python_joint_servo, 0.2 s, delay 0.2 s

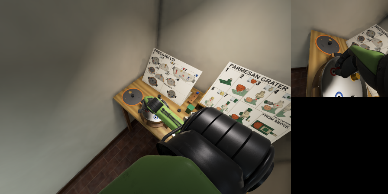R joints -12 22 114 -69 38, 418 -297 87, 2 1 -100, 89 -45 2, 7, tips 15 34 125, 24 54 126, 6 57 125, -10 42 58. Torso joints 867. Base. Head -37 54. Camera 108 -44 772, 46 -35 -81, -61 -80 0
arm.servo_j([-0.215, 0.389, 1.995, -1.205, 0.671])
arm.gripper.move(0.007)
arm.move_thumb(0.015, 0.034, 0.125)
arm.move_index(0.024, 0.054, 0.126)
arm.move_middle(0.006, 0.057, 0.125)
arm.move_ring(-0.010, 0.042, 0.058)
torso.move(0.867)
base.move(0.000, 0.000, 0.000)
head.move(-0.650, 0.950)

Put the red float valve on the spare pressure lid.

arm.servo_j([-0.215, 0.382, 1.973, -1.179, 0.660])
arm.gripper.move(0.000)
arm.move_thumb(0.016, 0.040, 0.122)
arm.move_index(0.023, 0.050, 0.124)
arm.move_middle(0.006, 0.055, 0.124)
